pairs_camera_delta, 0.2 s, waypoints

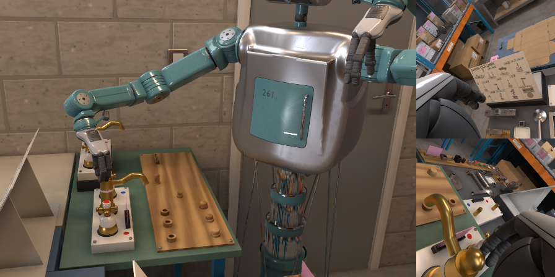R -316 107 1289, -3 94 34, 58 29 -76, 31, tips 15 24 125, 21 70 125, 4 69 125. L 310 -131 883, -3 94 34, 61 -25 75, 96, tips 15 12 123, 21 -106 124, 4 -106 125. Base. Camera 696, 3 -94 -34

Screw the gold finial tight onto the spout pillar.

R: position x=+13 y=-2 z=+6 rotation rx=+0.1 ry=-2.0 rz=-0.7 grip=+1 thumb thumb_x=+0 thumb_y=+0 thumb_z=+0 index index_x=+0 index_y=-1 index_z=+0 middle middle_x=+0 middle_y=+1 middle_z=+0 | L: position x=+1 y=+0 z=+0 rotation rx=+0.0 ry=+0.0 rz=+0.1
